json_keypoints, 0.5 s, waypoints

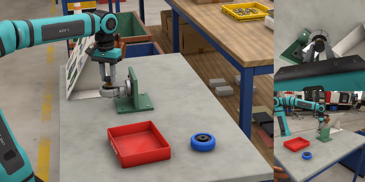R 417 177 123, 0 0 -100, -72 69 0, 31. Camera 102 -1444 763, 23 89 -39, 96 -28 -6
{"arm": {"points": [417.0, 176.7, 243.2, 434.9, 159.0, 123.2, 398.1, 194.1, 123.3]}}

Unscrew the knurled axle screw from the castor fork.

{"arm": {"points": [417.3, 176.2, 243.2, 436.1, 152.7, 123.1, 397.1, 199.4, 123.2]}}
